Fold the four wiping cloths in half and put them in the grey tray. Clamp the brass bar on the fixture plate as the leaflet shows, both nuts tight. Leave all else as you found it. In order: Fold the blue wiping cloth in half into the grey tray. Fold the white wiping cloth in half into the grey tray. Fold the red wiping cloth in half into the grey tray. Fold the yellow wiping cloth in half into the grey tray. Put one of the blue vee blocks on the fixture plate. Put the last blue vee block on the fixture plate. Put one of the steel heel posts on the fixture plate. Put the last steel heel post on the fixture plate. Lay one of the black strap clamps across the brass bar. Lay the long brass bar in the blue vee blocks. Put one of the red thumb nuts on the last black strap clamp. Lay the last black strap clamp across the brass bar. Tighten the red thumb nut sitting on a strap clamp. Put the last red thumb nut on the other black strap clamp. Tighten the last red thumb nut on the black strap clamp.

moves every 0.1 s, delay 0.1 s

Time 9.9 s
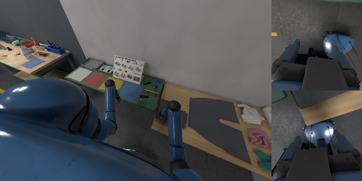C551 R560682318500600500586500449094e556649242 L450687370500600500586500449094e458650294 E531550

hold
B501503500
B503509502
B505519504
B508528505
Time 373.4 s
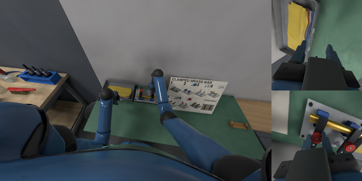C555 R541675367500600500406500467028e550633290 L462663341505593537495537407058e450653253 E509554

hold
R499499500500500500511
hold
hold
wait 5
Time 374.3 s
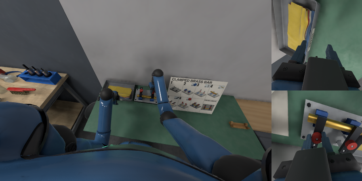C555 R541675367500600500405500470028e550633290 L462663341505593537495537407058e450653253 E509554

hold
hold
R501499499500498500500
R501499500500489500500
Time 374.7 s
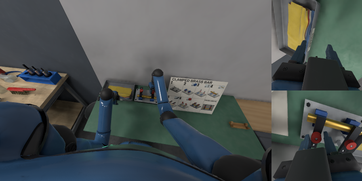C555 R541674368500600500405500470039e550633290 L462663341505593537495537407058e450653253 E509554

R500500500500479500500
R500500500500467500500
R500500499500457500500
R500500500500452500500
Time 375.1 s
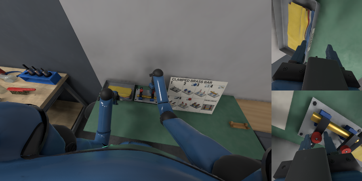C555 R541674367500600500418500442039e550633290 L462663341505593537495537407058e450653253 E509554

R500500500500451500500
R500499500500452500500
R500499499500452500500
R500500500500452500500
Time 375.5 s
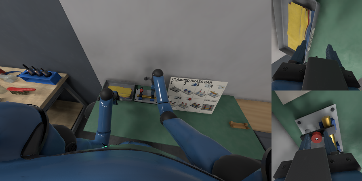C555 R541674367500600500478500403039e550633290 L462663341505593537495537407058e450653253 E509554

R500500500500452500500
R500500500500452500500
R500500499500452500500
R500500499500452500500
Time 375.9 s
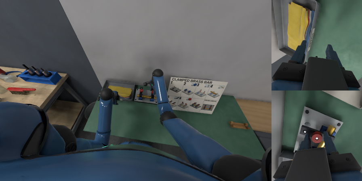C555 R541674368500600500548500413039e550633290 L462663341505593537495537407058e450653253 E509554

R500499500500452500500
R500499500500452500500
R500500500500452500500
R500500500500452500500
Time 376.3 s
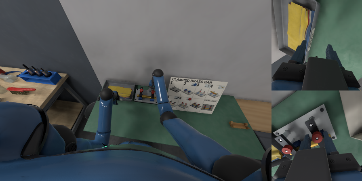C555 R541674367500600500595500467039e550633290 L462663341505593537495537407058e450653253 E509554

R500500500500452500500
R500499500500451500500
R500499500500453499500
R500500499500462499500
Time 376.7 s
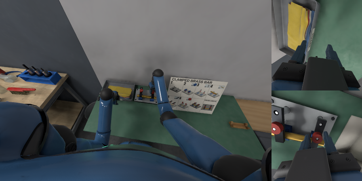C555 R541674367499600500592500539039e550633290 L462663341505593537495537407058e450653253 E509554

R500500499500473500500
R500500500500486500500
R500500500500496500500
hold
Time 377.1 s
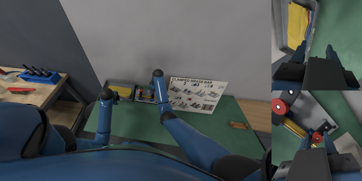C555 R541674367500600500568500574039e550633290 L462663341505593537495537407058e450653253 E509554

R500499500500500500500
R500499500500500500461
hold
hold
hold
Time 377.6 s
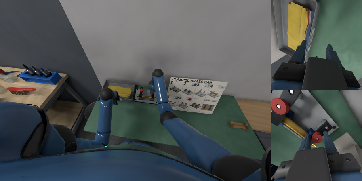C555 R541674367500600500567500574038e550633290 L462663341505593537495537407058e450653253 E509554

hold
R500500499
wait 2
R500500499500508500500
R500500499500518500500
